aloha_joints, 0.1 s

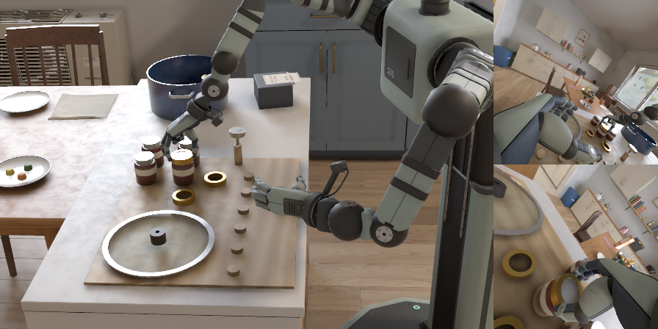R joints 116 19 14 91 15 14 -11, 602 -260 889, 2 0 -100, 99 -15 2, 50, tips 14 7 105, 20 69 105, 5 70 105, -8 36 46. L joints 117 49 -1 94 -69 -24 6, 486 216 1052, -16 -98 -14, -99 16 0, 71, tips 12 2 104, 17 -81 105, 4 -81 105, -11 -81 102. Torso joints 773. Base. Camera 847 1394 1792, -21 -84 -49, -96 27 -5
[2.038, 0.861, -0.016, 1.648, -1.203, -0.416, 0.107, 0.88, 0.012, 0.002, 0.104, 0.017, -0.081, 0.105, 0.004, -0.081, 0.105, -0.011, -0.081, 0.102, 2.029, 0.334, 0.247, 1.588, 0.262, 0.237, -0.196, 0.62, 0.014, 0.007, 0.105, 0.020, 0.069, 0.105, 0.005, 0.070, 0.105, -0.008, 0.036, 0.046, 0.773, 0.000, 0.000, 0.000]

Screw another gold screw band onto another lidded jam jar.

[2.046, 0.858, -0.021, 1.658, -1.201, -0.412, 0.101, 0.88, 0.013, 0.003, 0.104, 0.017, -0.082, 0.106, 0.004, -0.081, 0.105, -0.011, -0.082, 0.102, 2.066, 0.325, 0.261, 1.619, 0.326, 0.238, -0.130, 0.43, 0.015, 0.047, 0.094, 0.018, 0.049, 0.102, 0.005, 0.049, 0.099, -0.008, 0.036, 0.047, 0.773, 0.000, 0.000, 0.000]
